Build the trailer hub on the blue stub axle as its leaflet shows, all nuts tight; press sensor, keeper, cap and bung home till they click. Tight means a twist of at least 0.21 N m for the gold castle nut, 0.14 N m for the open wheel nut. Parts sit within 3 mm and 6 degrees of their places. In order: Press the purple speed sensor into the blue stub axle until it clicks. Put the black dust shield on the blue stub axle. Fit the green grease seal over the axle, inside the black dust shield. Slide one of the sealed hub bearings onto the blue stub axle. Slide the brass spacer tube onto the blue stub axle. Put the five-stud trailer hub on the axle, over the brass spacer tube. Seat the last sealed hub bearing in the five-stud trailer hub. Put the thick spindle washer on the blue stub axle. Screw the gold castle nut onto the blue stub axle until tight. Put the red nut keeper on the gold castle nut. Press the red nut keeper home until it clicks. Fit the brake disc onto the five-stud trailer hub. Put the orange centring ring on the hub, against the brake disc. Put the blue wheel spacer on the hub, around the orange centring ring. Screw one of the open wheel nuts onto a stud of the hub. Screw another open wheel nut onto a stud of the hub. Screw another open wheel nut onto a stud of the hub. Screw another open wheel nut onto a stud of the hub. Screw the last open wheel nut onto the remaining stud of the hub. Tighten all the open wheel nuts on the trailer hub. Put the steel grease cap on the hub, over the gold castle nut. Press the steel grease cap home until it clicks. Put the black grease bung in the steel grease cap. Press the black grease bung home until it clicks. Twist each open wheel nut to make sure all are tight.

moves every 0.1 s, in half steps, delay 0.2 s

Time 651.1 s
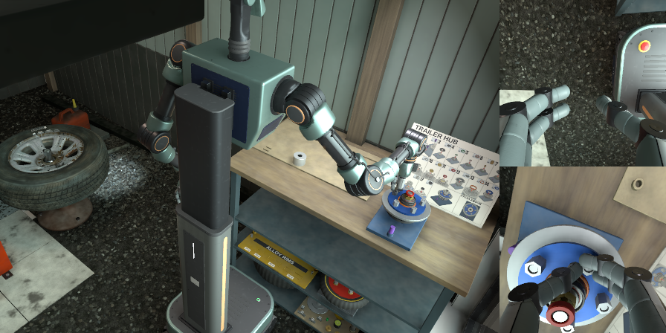C539 R663765553500600500519500598004t500491644i512505644m488519648e606712498 L444848606489599506574512433030t500524645i512477647m488477647e426725563

R496498501t500496501i500506502m500496500
Ri500505502
hold
R498498498500508500500t500493500i500508501m500505499
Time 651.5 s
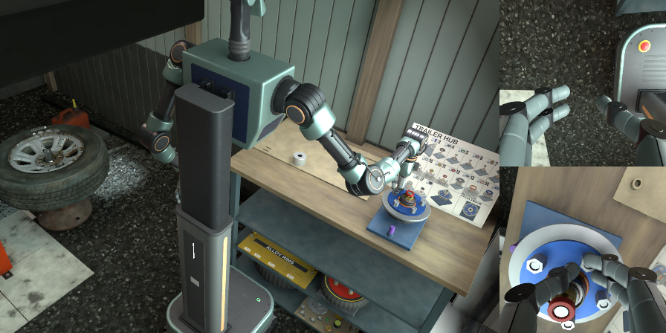C539 R663765553500600500519500598009t500487645i512510645m488516647e606711498 L444848606489599506574512433030t500524645i512477647m488477647e426725563

R498498500500520500500
R498500502500534500500
R498502502500544500500m500502500
R498510502500540500500
